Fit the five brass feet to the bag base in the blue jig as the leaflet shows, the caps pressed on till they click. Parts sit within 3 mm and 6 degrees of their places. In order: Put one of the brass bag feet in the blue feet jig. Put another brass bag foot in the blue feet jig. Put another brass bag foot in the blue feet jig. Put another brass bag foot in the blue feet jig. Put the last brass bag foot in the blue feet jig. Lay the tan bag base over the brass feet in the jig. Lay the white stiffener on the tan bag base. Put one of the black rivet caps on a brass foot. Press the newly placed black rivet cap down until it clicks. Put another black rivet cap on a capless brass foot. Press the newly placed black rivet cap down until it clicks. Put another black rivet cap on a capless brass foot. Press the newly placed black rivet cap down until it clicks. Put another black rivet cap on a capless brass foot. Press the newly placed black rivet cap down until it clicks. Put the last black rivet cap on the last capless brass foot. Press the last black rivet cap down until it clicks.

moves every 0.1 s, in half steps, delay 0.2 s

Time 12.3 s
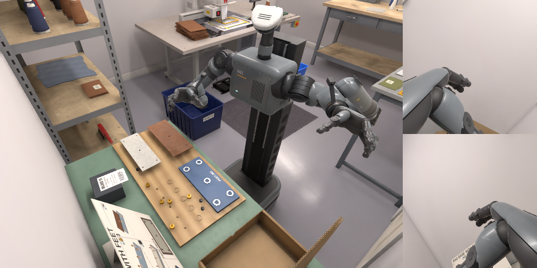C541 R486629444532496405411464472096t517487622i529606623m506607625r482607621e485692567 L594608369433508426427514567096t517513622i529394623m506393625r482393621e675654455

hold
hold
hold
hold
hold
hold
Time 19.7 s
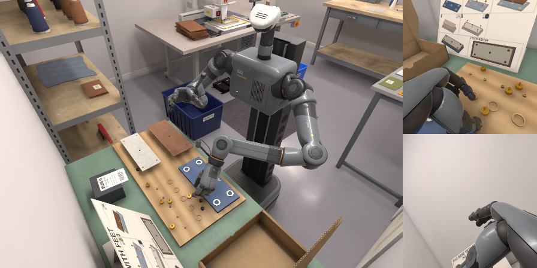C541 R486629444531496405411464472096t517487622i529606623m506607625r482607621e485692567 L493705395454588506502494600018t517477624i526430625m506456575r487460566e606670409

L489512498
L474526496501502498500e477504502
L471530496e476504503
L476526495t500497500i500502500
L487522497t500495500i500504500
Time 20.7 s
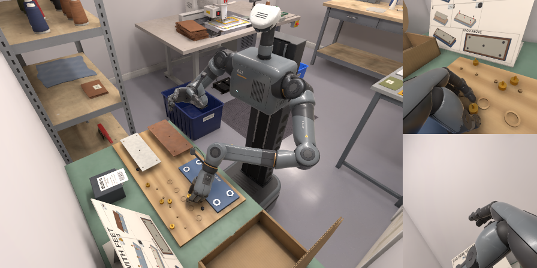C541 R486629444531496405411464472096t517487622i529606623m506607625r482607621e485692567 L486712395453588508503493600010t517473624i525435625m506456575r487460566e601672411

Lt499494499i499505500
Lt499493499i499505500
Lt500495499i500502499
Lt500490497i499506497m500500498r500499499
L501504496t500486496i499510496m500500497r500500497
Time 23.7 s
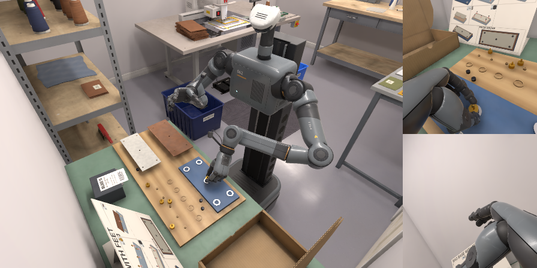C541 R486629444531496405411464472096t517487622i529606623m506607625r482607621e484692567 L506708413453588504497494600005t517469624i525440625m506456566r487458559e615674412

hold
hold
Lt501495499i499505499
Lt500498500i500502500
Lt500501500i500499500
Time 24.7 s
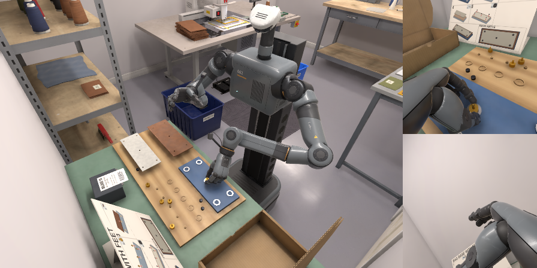C541 R486629444531496405411464472096t517487622i529606623m506607625r482607621e484692567 L506709413453588504497494600007t518470624i525438625m506456566r487458559e615674412

Lt498505500m500500506r500501505
Li500499500m500500506r500501505
Lt498506500i500498500m500500504
L500498503t499508500i501496500r500500502
L500490503
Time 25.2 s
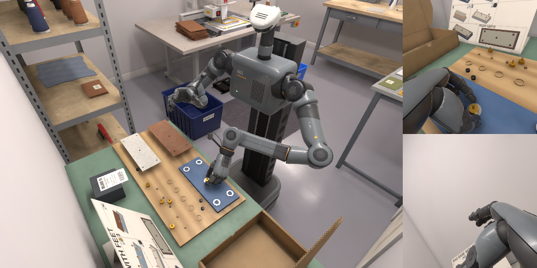C541 R486629444531496405411464472096t517487622i529606623m506607625r482607621e484692567 L506709413453588504497494600012t517474623i525434625m506456572r487459564e615674412

L500470500t499503500m500500501r500500501e497486492
L493450499t500498500e486482488
L466450500500492503500e453496493
L434462503500486506500e419512501
L408482505501482508500e396518510
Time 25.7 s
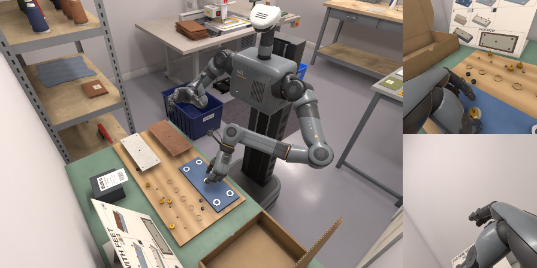C541 R486629444531496405411463472096t517487622i529606623m506607625r482607621e485692567 L505702413452588504496494600020t516479623i526430625m506456575r487459566e610672411

L395498504501478511500e389518520
L394504506499476513500e389512530
L394506506498476511500e392504536
L394506506498476511500e392496541
L394506506499478513500e397490548
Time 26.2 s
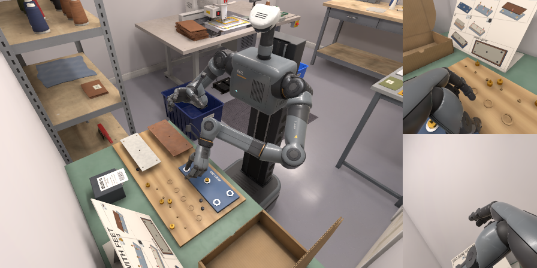C541 R486629444531496405411464472096t517487622i529606623m506607625r482607621e485692567 L481699414446584495480492598018t516478623i526430625m506456575r487459566e586676415

L397512506499478513500e405484555
L407518504499480510500
L436528503499488507500
L467536501
L489524498
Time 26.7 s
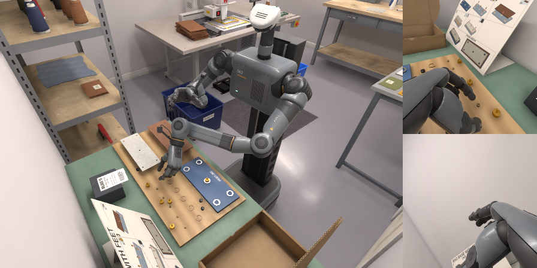C541 R486629444531496405411464472096t517487622i529606623m506607625r482607621e485692567 L452701415440578483460490591018t516478623i526430625m506456575r487459566e558672429

hold
L501502498
hold
hold
hold
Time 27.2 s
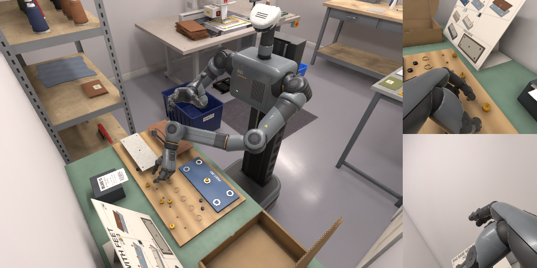C541 R486629444531496405411464472096t517487622i529606623m506607625r482607621e485692567 L448706416439577481459490591018t516478623i526430625m506456575r487459566e555672433

L486510488
L472518478
L467520477500502500500
L472518481t501498501i500504500
L484516488t500496501i499506500
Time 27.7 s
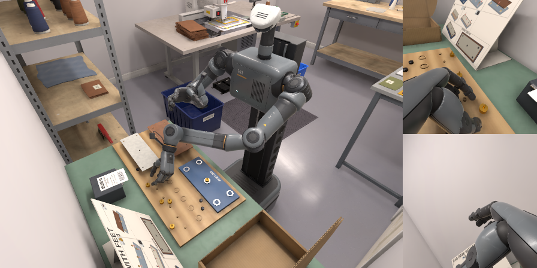C541 R486629444531496405411464472096t517487622i529606623m506607625r482607621e485692567 L444709412439577481459490591018t516478623i526430625m506456575r487459566e551670437

L494512495t500495500i499506500
L498508499t500494500i499506500
L500504500t500494500i499506500
Lt500494500i499507500
Lt500492499i499507499
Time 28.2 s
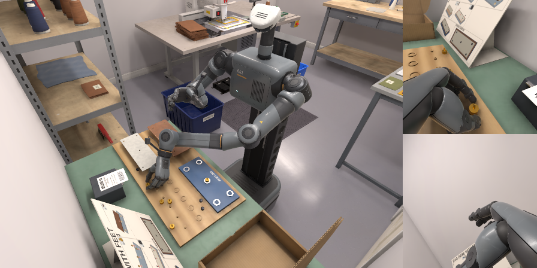C541 R486629444531496405411464472096t517487622i529606623m506607625r482607621e485692567 L440712410439577482460490591011t517474624i525437625m506456575r487459566e549670439

Lt500496499i500503499
Lt501491498i500506498m500500499r500500499
Lt501487496i499510496m500500497r500500497
Lt501484495i499512495
Lm500500497r500500497
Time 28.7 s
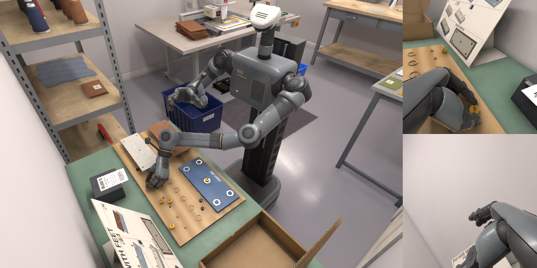C541 R486629444531496405411464472096t517487622i529606623m506607625r482607621e485692567 L440712411439577482460489591006t517472624i524442625m506456575r487459566e549670439

L503498497i499512496m500500497r500500497
L503490497m500500497r500500497
L501474498t502487497i499511496m500500497r500500497
L503456503t503492499i499508497m500500497r500500497e504486480
L521446510500506500500t504493499i500507497m500500497r500499498
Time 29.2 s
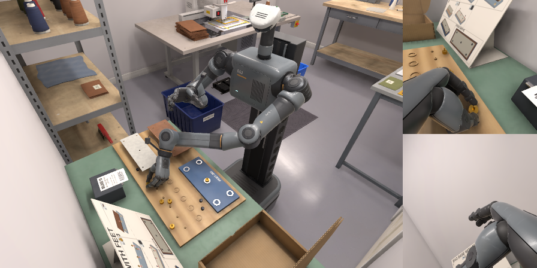C541 R486629444531496405411464472096t517487622i529606623m506607625r482607621e485692567 L441711410439577482460490591004t515469623i524442625m506456570r487459561e549670438

L545448518500512500500
L571468525500518500500
L590490533500524500500t502490498i499509497r500499500e594536444
L598500537500526500500t502489497i499510497m500499499r500499499e601534450
L596502539500526500500t502488497i499511496m500499498e601526460
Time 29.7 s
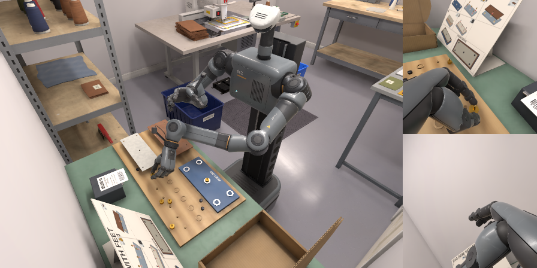C541 R486629444532496405411464472096t517487622i529606623m506607625r482607621e484692567 L452700415437577488470490595005t516470624i524442625m506456566r487458558e565674425

L596502539500524500500t503487497i499513496e600520468
L596504539501526498500t503486496i499514495r500500499e600514473
L593504539501526498500e599506478
L586504535500522500500e592498482
L560514526500516500500
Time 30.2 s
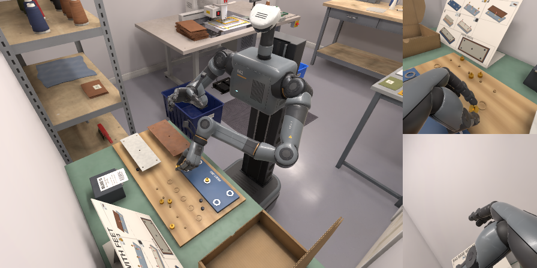C541 R486629444532496405411464472096t517487622i529606623m506607625r482607621e485692567 L479700426436577504493489599004t516469624i524442625m506455564r486458557e593678416

L534522516501510498500
L513516506t503489497i499512495
Lt503492498i499508497
Lt503493499i499507498m500500501r500500501
Lm500500502r500500502
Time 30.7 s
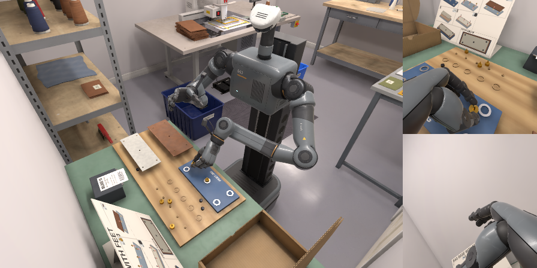C541 R486629444532496405411464472096t517487622i529606623m506607625r482607621e485692567 L490703431437577511503489599005t516470624i524442625m506455564r486458557e603678415

L497502500
L483508498i499508497
L467514495
L463518494
L470516495
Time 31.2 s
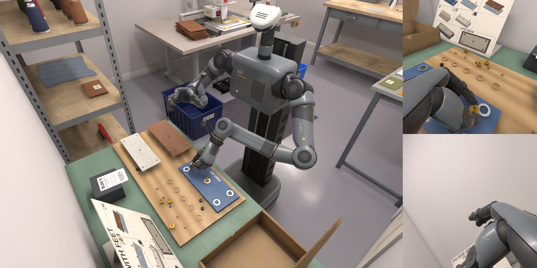C541 R486629444531496405411464472096t517487622i529606623m506607625r482607621e485692567 L488705430437577511503489599005t517470624i524442625m506455566r487458559e600679415

L486512498t502492498m500501501r500501501
L496510499
L500510500
L500510500
L500506500
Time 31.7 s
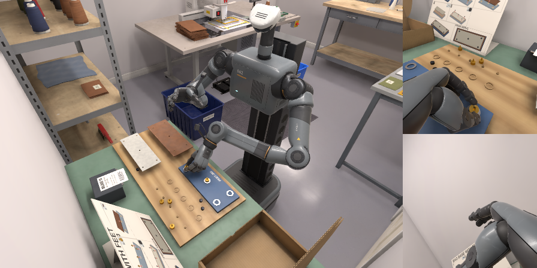C541 R486629444531496405411464472096t517487622i529606623m506607625r482607621e485692567 L483708430437577511503489599005t517470624i524442625m506456566r487458559e597680416

hold
hold
Lt501494498i500506498
Lt500498500i500502500
Lt500501500i500499500
